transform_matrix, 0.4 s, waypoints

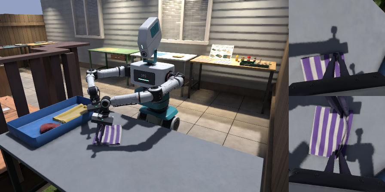R 487 -125 33, -2 21 -98, 66 -73 -17, 16. L 618 -3 34, 20 -15 -97, 64 -73 25, 16. Base. Camera 1265 867 739, -74 -57 -37, -61 79 -1
right matrix: 0.750 0.662 -0.022 0.487 0.651 -0.730 0.209 -0.125 0.122 -0.171 -0.978 0.033; gripper: 0.016
left matrix: 0.742 0.638 0.204 0.618 0.668 -0.728 -0.152 -0.003 0.052 0.249 -0.967 0.034; gripper: 0.016
base: 0.000 0.000 0.000

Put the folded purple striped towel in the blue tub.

right matrix: 0.750 0.662 -0.022 0.489 0.651 -0.730 0.209 -0.127 0.122 -0.171 -0.978 0.034; gripper: 0.058
left matrix: 0.742 0.638 0.204 0.619 0.668 -0.728 -0.152 -0.006 0.051 0.249 -0.967 0.035; gripper: 0.058
